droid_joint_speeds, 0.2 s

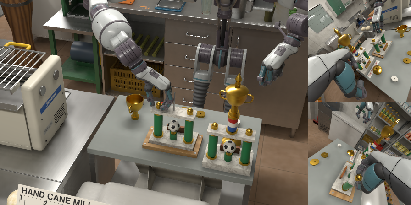R joints 104 46 -100 88 121 -57 -54, 717 -148 196, 1 0 -100, 8 100 0, 26, tips 21 35 153, 34 81 155, 9 81 154. L joints 77 72 -57 124 77 -68 21, 579 271 283, -1 0 -100, -86 51 1, 29, tips 24 -24 133, 24 -92 135, 9 -54 93. Torso joints 552. Base. Camera 2157 236 1273, -78 -22 -58, -27 96 0

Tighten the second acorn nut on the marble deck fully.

[-0.01, -0.01, 0.00, -0.02, 0.01, 0.00, -0.01, 0.78, 0.000, 0.000, 0.000, 0.000, 0.000, 0.000, 0.000, 0.000, 0.000, 0.00, -0.01, 0.00, -0.02, 0.00, 0.00, -0.01, 0.75, 0.000, 0.000, 0.000, 0.000, 0.000, 0.000, 0.000, 0.000, 0.000, 0.000, 0.000, 0.000, 0.00]
